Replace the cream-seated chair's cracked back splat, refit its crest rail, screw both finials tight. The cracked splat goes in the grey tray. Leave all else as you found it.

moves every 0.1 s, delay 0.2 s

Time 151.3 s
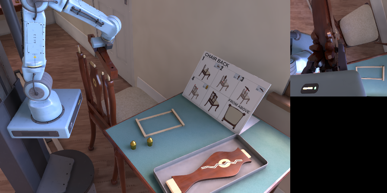C538 R443645542470581550588504547047e393563486

R479505521502493498500
R485507516501496499500
R489509513500498500500
R492510511
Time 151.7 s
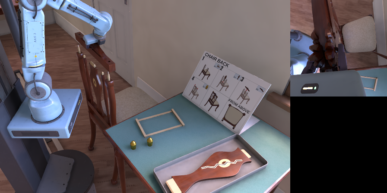C538 R431647554468582548581498558047e392563488

R495505506500500500500
hold
hold
R501499499
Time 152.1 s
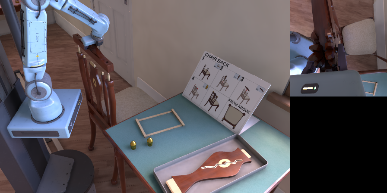C538 R428650558467582548581498559047e393563489

hold
hold
R499504499
R499509498499499500500
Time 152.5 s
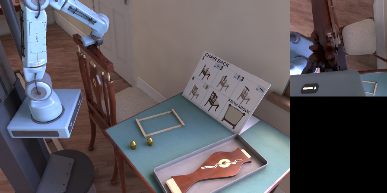C538 R428650558467582548581498559047e393563489

R499510498
R499508499
R500507499
R500506499
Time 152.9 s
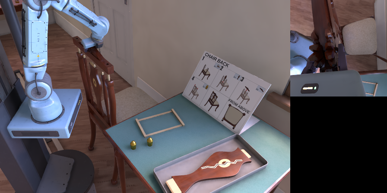C538 R428655557467582547580498560047e395564490

R500503499
hold
hold
R500505500
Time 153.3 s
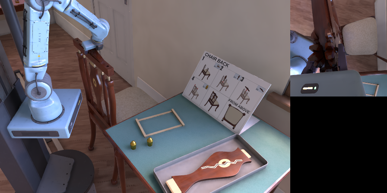C538 R428657557467582547580498560047e397564491

R500512500
R500514500
R500513499
R500511499500500500500
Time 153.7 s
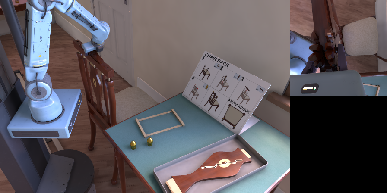C538 R428661557467582547580498560047e400565492

R500510499
R500508499
R500507499
R500507499
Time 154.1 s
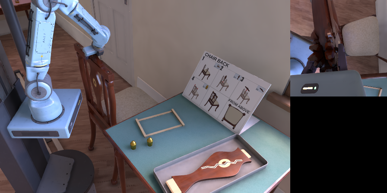C538 R428666557467582547580498560047e403566493

R500505499
R500502499
R500502499
hold
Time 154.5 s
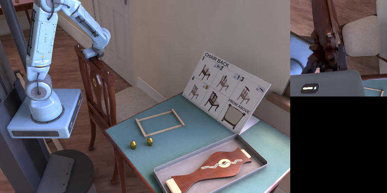C538 R428668557467582547580498559047e405567494

hold
R500501500500500499519
R501500500
R503499502
R506498503
R507492499
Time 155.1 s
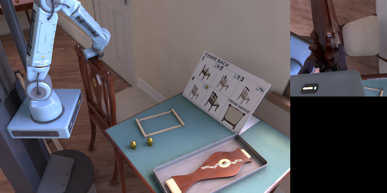C538 R428668557468582547580497559065e405567494

R508482491
R508472484500498501500
R508467479500497501500
R510470474500496497500
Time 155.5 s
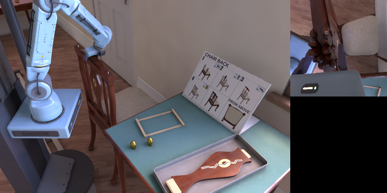C538 R431662555467582547580498560066e401565491

R511475470499495492500
R517481467497494487500
R521487465495493484500
R525491465495493481500
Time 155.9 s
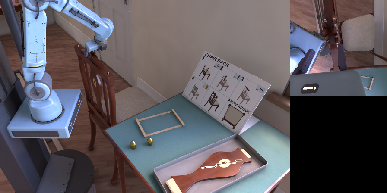C538 R436650543471585544576492565066e391562485

R527493466494493480500
R530495469494492480500
R534497471494492479500
R537500472493492478500
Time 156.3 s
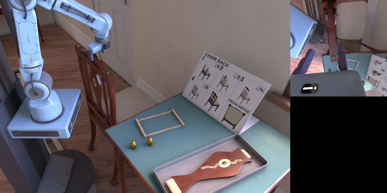C538 R447646528492593535564478574066e384561482

R537501474492492478500
R539504475492492478500
R540507474492492479500
R538513472491492483500
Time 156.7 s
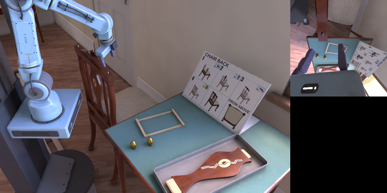C538 R461646518515595527548469582066e383561481

R536519469490491487500
R533525466490490492500
R530528463490491495500
R528528460490491497500
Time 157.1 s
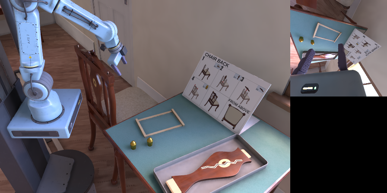C538 R479652504537591517526472592066e394563481

R526526459490491498500
R524524457489491498500
R521523456488491498500
R519522456488491499500
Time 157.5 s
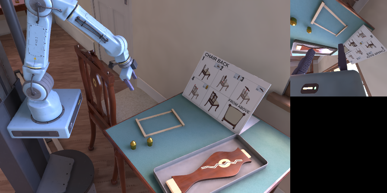C538 R491664486539592508512486598066e409567477

R517522456488491500500
R514525461490491503500
R510529467492490507500
R507533474494489511500
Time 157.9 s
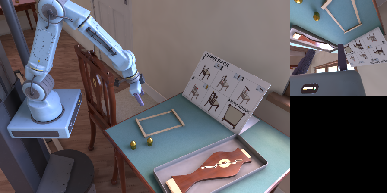C538 R499673467539592497498504600066e421572472

R503536479496489514500
R502540483498489515500
R503541485500489515500
R504539486501490514500
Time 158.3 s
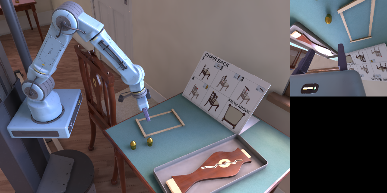C538 R502689456522597495480509598066e435582465

R505537487502491512500
R504530491502493509500
R503521494501496505500
R501510498500498502500
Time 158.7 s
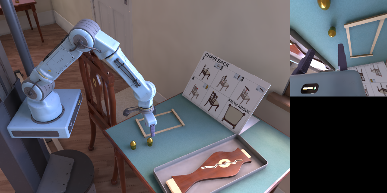C538 R504704450505600499466503594066e446593459

hold
hold
hold
R501507500500500500478
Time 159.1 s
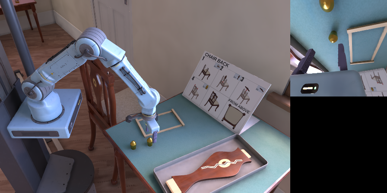C538 R504709449500600500462500593066e450598456

R502515501
R502522501
R501524501
R500525500
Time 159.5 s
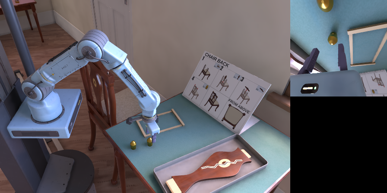C538 R505715449500600500462500593044e452602456

R500523500
R500519499
R500515499
R500508500
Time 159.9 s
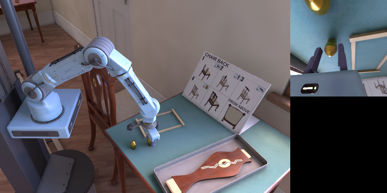C538 R505725449499600500462500593044e457608455

R500503500
hold
hold
R500499498501500500460
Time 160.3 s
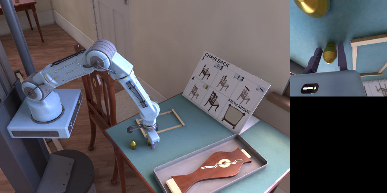C538 R505728449500600500462500593044e458610455

R501500496501500500460
R501500497500500500460
R500499500
R500490500
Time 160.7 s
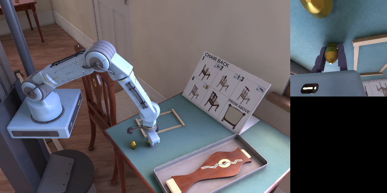C538 R505727448500600500462500593029e458610454

R500480500500499500500
R500473502500496500500
R500470506499491501500
R500469516499484499500
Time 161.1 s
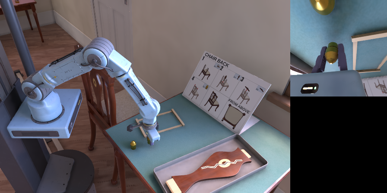C538 R505720448500600500460500592028e454605454

R499470528499478496500
R498469536499474493500
R499468540499471492500
R499468541498471492500
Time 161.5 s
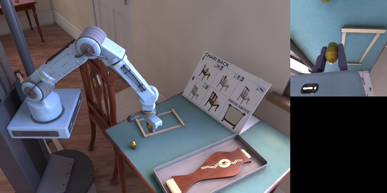C538 R505708457504600499438503578028e450598458

R499469541498471491500
R500468542497471489500
R500468540496472488500
R498468542495473488500
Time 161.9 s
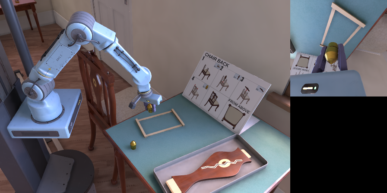C538 R504692477520598500410519538028e438584466

R496469541495473489500
R491473542495473491500
R486477541494474494500
R481479542494475496500
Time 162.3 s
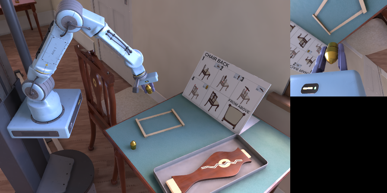C538 R502679496535593504407536497028e427576474

R479480542494475497500
R477481543493474497500
R477482543493474497500
R476482544492474497500
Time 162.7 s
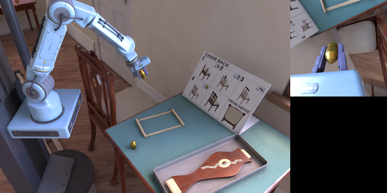C538 R493670514538592509418538458028e419571479

R476483543492474496500
R475483545491473496500
R474483545491473496500
R472485543490473497500
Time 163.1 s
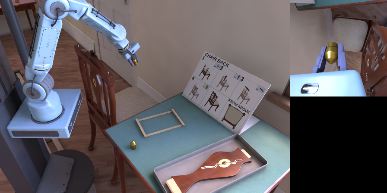C538 R482662534539591513444535425028e412568483

R469487541489472498500
R464491540489472500500
R460494537488472501500
R457495534488472502500
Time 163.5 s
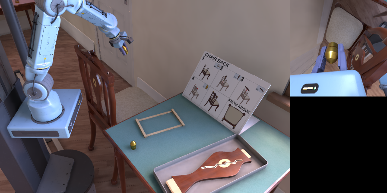C538 R468657552537592514482522404028e409567488

R457495534490471502500
R457495532491472503500
R456495532492471504500
R456495532494471504500
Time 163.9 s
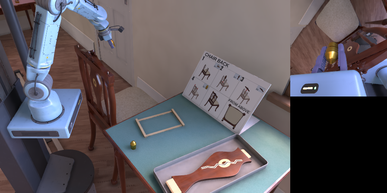C538 R449655567528595513524506403028e409568493

R457494530495471504500
R457494529496470503500
R458496526497471503500
R457500522495471504500
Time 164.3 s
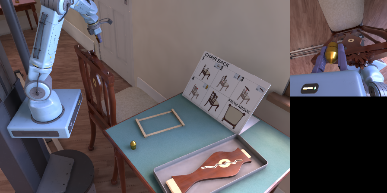C538 R430652581518597515564500423028e412570499

R455505517492471505500
R456509513490474505500
R458512509489478505500
R468510505492484505500
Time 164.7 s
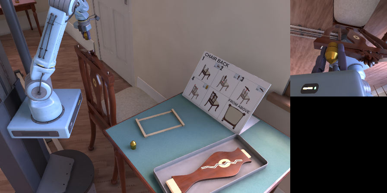C538 R410654588506599509590498457028e416575508

R478507503495489504500
R489503501498495502500
hold
R500500499500500500500
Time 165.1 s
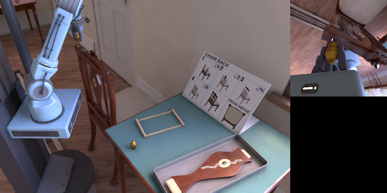C538 R400657590500600501597500474028e418579515

hold
hold
R500506500
R499512501
R499513501499500500500
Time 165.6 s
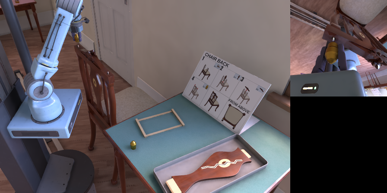C538 R400658590500600501597500474028e418579516

R499511500
R500509500
R500508500
hold
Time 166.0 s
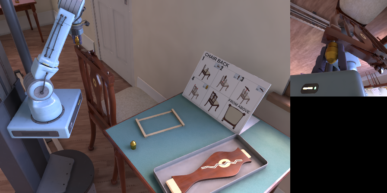C538 R399663590500600499596500474028e420581518

R500501500
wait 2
R500501499
R500502499
R501502500
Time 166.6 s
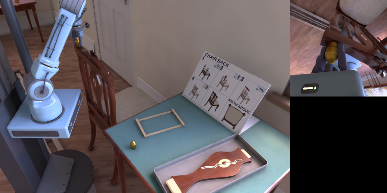C538 R399665590500600500596500474028e420581519

R500502500500502500500
R500502498500514500500e499500499
R499502497500528500500
R498502496500541499500
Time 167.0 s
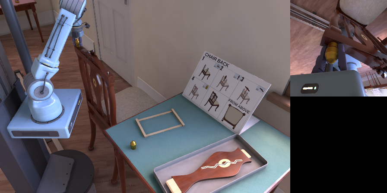C538 R399666590500600500595500470028e420581518

R497502495500548499500
R496502496500552499500
R495502496500554499500
R495502498500555499500
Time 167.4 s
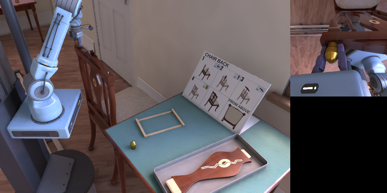C538 R398666588500600500560500420028e413577517

R494502499500554499500
R494502500500555499500
R495502501499555499500
R495502503499554499500
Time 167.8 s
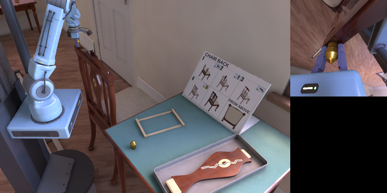C538 R395666588500600501483500401028e405574517

R496502504500554499500
R497502505500555499500
R498502505500555499500
R500502506500554499500
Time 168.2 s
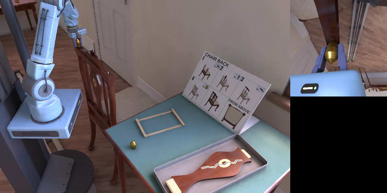C538 R393666589500600500416500445028e398573520

R501502506500555499500
R502502506500556499500
R504502506500557499500
R505502505499556499500
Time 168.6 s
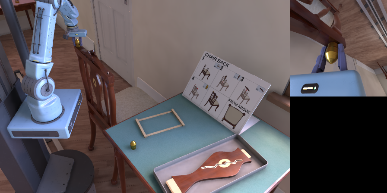C538 R392666592500600500401500512028e395573521

R506502504499558499500
R507502503499558499500
R508502502499558499500
R508502500499557499500
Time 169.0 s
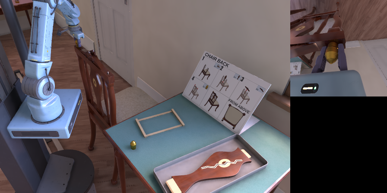C538 R394666594499600501453499588028e389573524

R508502499499557499500
R508502497499557499500
R508502496499557499500
R507502495499557500500
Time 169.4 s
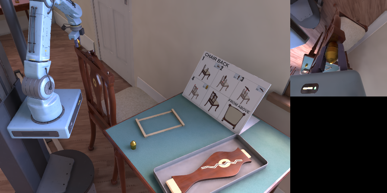C538 R397666595500600501536499593028e385573525

R506502494499557500500
R504502493499557499500
R503502493500556499500
R502502493500552499500
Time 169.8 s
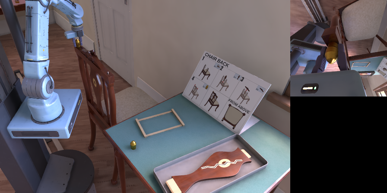C538 R399666593500600500590500544028e382572525

R501502494500545499500
R501502495500535499500e486500502
R501502497500520499500e488500503
hold
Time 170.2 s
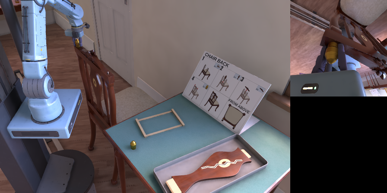C538 R399666590499600500593501463028e376572524

hold
R503501499499500499516
R504501498
R505500498500498500500e497501501
